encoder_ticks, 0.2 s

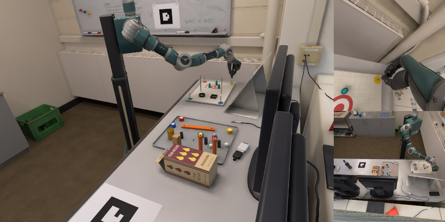R joints 50 6 -32 52 37 -59 -16, 715 -18 835, 0 0 -100, 83 56 0, 7, tips 15 35 124, 24 59 126, 6 55 125, -10 43 56, -22 42 51. Torso joints 726. Base. Camera 174 -1490 1420, 2 87 -49, 99 -8 -10
2616,2117,1686,2641,2467,1375,1867,7,15,35,124,24,59,126,6,55,125,-10,43,56,-22,42,51,726,0,0,2048

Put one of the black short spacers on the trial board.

2606,2123,1699,2646,2487,1387,1853,0,17,43,122,23,51,123,6,54,125,-10,43,56,-21,42,51,726,0,0,2048
